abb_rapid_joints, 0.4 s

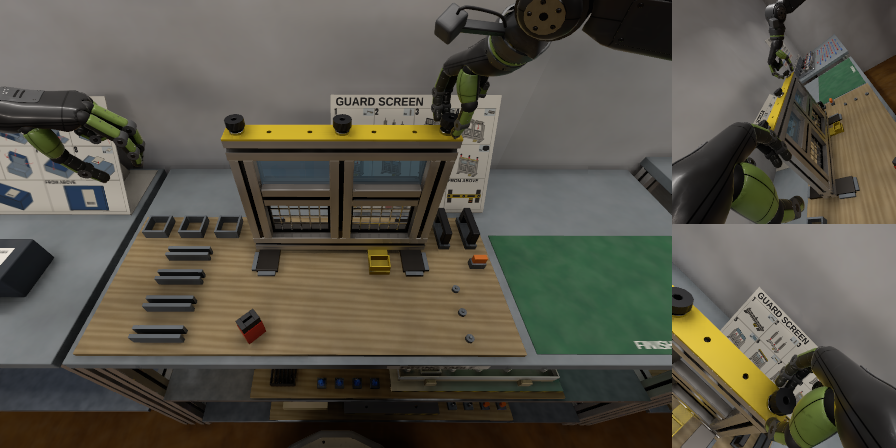R joints 124 42 -113 94 90 -61 42, 566 -188 354, -1 -1 -100, 98 18 -1, 37, tips 15 21 124, 24 72 125, 7 73 125, -10 41 66, -22 39 59. L joints 112 76 -104 88 145 -68 -65, 465 322 342, 12 -32 -94, -32 88 -34, 43, tips 15 -18 125, 24 -76 125, 6 -75 125, -10 -41 66, -22 -39 60. Torso joints 460. Base. Head 0 49. Camera 101 1 626, 66 0 -75, 0 -100 0
T_ROB_R: MoveAbsJ [123.5,42.5,-113.3,94.1,89.8,-60.5,42.5], vmax, fine, tool0;
T_ROB_R: g_MoveTo 36.9;
T_ROB_R: Set_thumb [15.0,20.8,124.1];
T_ROB_R: Set_index [24.2,72.2,124.9];
T_ROB_R: Set_middle [6.7,73.2,125.4];
T_ROB_R: Set_ring [-9.9,40.6,66.3];
T_ROB_R: Set_little [-21.6,39.1,59.2];
T_ROB_L: MoveAbsJ [112.2,75.6,-104.0,88.0,145.0,-68.3,-65.0], vmax, fine, tool0;
T_ROB_L: g_MoveTo 42.9;
T_ROB_L: Set_thumb [15.2,-17.7,124.5];
T_ROB_L: Set_index [23.5,-75.9,125.2];
T_ROB_L: Set_middle [5.9,-75.4,124.8];
T_ROB_L: Set_ring [-9.9,-40.6,66.0];
T_ROB_L: Set_little [-21.6,-39.0,59.6];
Set_torso [459.8];
Set_base [0.0,0.0,0.0];
Set_head [0.0,48.7];

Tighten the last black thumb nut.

T_ROB_R: MoveAbsJ [105.1,44.9,-89.2,78.8,110.0,-68.0,-19.2], vmax, fine, tool0;
T_ROB_R: g_MoveTo 37.2;
T_ROB_R: Set_thumb [15.3,21.3,124.1];
T_ROB_R: Set_index [24.2,72.3,124.8];
T_ROB_R: Set_middle [6.7,73.3,125.4];
T_ROB_R: Set_ring [-9.9,40.7,66.5];
T_ROB_R: Set_little [-21.4,39.0,59.2];
T_ROB_L: MoveAbsJ [112.1,75.6,-104.0,87.9,145.0,-68.3,-65.0], vmax, fine, tool0;
T_ROB_L: g_MoveTo 43.1;
T_ROB_L: Set_thumb [15.3,-17.5,124.8];
T_ROB_L: Set_middle [5.9,-75.3,124.8];
T_ROB_L: Set_ring [-10.0,-40.8,65.2];
T_ROB_L: Set_little [-21.2,-39.4,59.3];
Set_base [0.2,0.1,0.0];
